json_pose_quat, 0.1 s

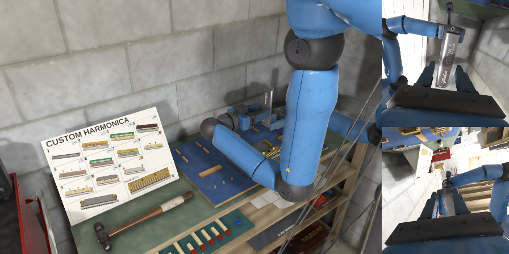R 380 -9 190, 0 100 0, -100 0 -1, 36. L 380 38 265, -1 -100 0, 100 -1 0, 50. Base. Camera -287 726 757, 74 -43 -51, -53 -85 -5
{"right": {"position": [0.380, -0.009, 0.190], "rotation": [0.503, -0.500, 0.499, 0.498], "gripper": 0.036}, "left": {"position": [0.380, 0.038, 0.265], "rotation": [0.497, 0.502, 0.500, -0.501], "gripper": 0.050}, "base": [0.000, 0.000, 0.000]}

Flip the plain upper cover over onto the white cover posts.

{"right": {"position": [0.379, -0.009, 0.190], "gripper": 0.030}, "left": {"position": [0.379, 0.021, 0.265], "rotation": [0.498, 0.502, 0.500, -0.500]}}
